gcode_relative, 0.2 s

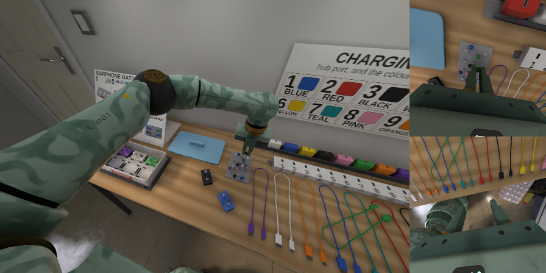R 304 -440 931, 1 0 -100, 0 -100 0, 56. L 572 -13 837, 1 0 -100, -4 -100 0, 8. Base. Camera 195 27 1259, 67 24 -70, 34 -94 0

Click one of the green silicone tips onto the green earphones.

T2 G91 G1 X-14.8 Y42.4 Z8.9 A-0.1 B0.0 C0.2 S6.1
